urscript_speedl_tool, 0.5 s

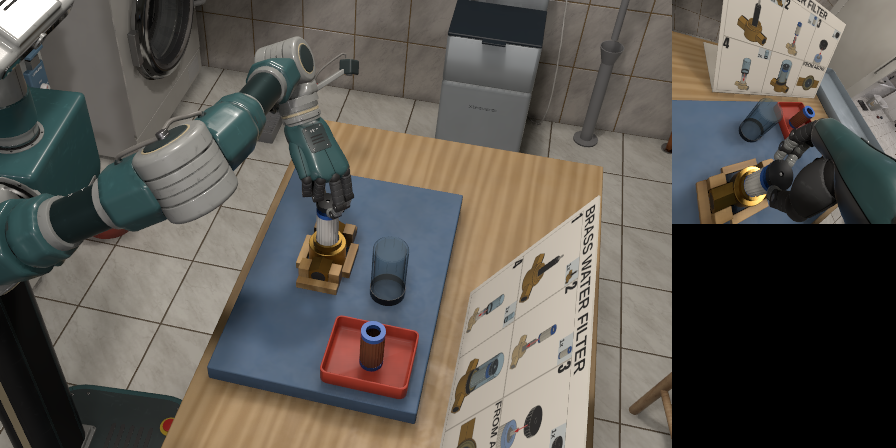R 1 892 953, 0 100 1, 51 1 -86, 29, tips 15 24 124, 24 68 125, 6 69 125, -10 43 56, -22 42 51. Camera 1061, 1 70 71, 100 -1 0

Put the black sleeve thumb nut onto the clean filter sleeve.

speedl(in_tool([0.001, 0.000, 0.001, -0.01, 0.02, 1.49]), a=5)
rq_move(215)
set_thumb([-0.004, -0.025, 0.006])
set_index([0.002, 0.012, 0.003])
set_middle([0.001, 0.017, 0.004])
set_ring([0.000, 0.000, 0.000])
set_little([0.000, 0.000, 0.000])
